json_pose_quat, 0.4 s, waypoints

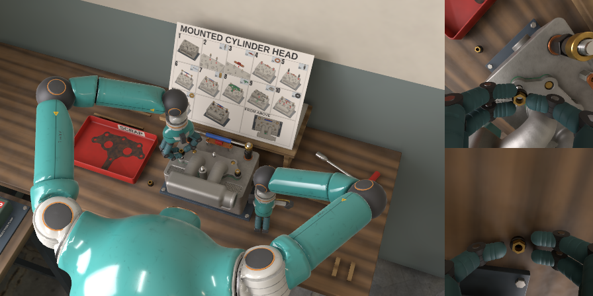R 380 -172 1, 0 0 -100, -99 -13 0, 27, tips 0 -23 129, 12 21 131, -12 21 130. L 450 98 162, 0 0 -100, 64 -77 0, 10, tips 0 16 129, 12 -10 131, -12 -10 131. Base. Camera -427 -299 1531, 55 17 -82, 27 -96 -2
{"right": {"position": [0.380, -0.172, 0.001], "rotation": [0.000, -0.750, 0.661, 0.001], "gripper": 0.027, "thumb": [0.000, -0.023, 0.129], "index": [0.012, 0.021, 0.131], "middle": [-0.012, 0.021, 0.130]}, "left": {"position": [0.450, 0.098, 0.162], "rotation": [0.000, 0.940, 0.342, 0.002], "gripper": 0.010, "thumb": [0.000, 0.016, 0.129], "index": [0.012, -0.010, 0.131], "middle": [-0.012, -0.010, 0.131]}, "base": [0.000, 0.000, 0.000]}

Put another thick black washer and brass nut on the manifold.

{"right": {"thumb": [0.000, -0.022, 0.129], "index": [0.012, 0.022, 0.131], "middle": [-0.012, 0.021, 0.131]}, "left": {"position": [0.449, 0.098, 0.153], "gripper": 0.000, "thumb": [0.000, 0.010, 0.126], "index": [0.012, -0.004, 0.128], "middle": [-0.012, -0.006, 0.129]}}
